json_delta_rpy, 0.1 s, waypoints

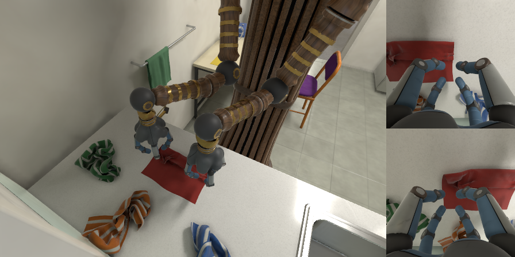R 637 -184 1005, -3 0 -100, 60 80 -2, 44, tips 0 -32 179, 32 0 179, 0 32 179, -32 0 179. L 603 52 1002, -2 0 -100, -80 60 2, 44, tips 0 32 179, 32 0 179, 0 -32 179, -32 0 179. Camera 936 250 1701, -53 -40 -75, -61 79 0

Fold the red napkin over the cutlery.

{"right": {"position": {"x": 4.5, "y": -3.5, "z": 4.3}, "rotation": {"roll": 0.3, "pitch": -1.0, "yaw": -0.3}, "thumb": {"thumb_x": 0.0, "thumb_y": 0.2, "thumb_z": -0.1}, "index": {"index_x": -0.1, "index_y": 0.0, "index_z": 0.0}, "middle": {"middle_x": 0.0, "middle_y": -0.1, "middle_z": 0.0}, "ring": {"ring_x": 0.3, "ring_y": 0.0, "ring_z": -0.1}}, "left": {"position": {"x": 4.6, "y": 2.7, "z": 6.3}, "rotation": {"roll": 0.3, "pitch": -0.9, "yaw": 0.1}, "grip": 0.23, "thumb": {"thumb_x": 0.0, "thumb_y": 0.3, "thumb_z": 0.7}, "index": {"index_x": 0.9, "index_y": 0.0, "index_z": 0.3}, "middle": {"middle_x": 0.0, "middle_y": -0.4, "middle_z": 0.1}, "ring": {"ring_x": -1.0, "ring_y": 0.4, "ring_z": -0.2}}}
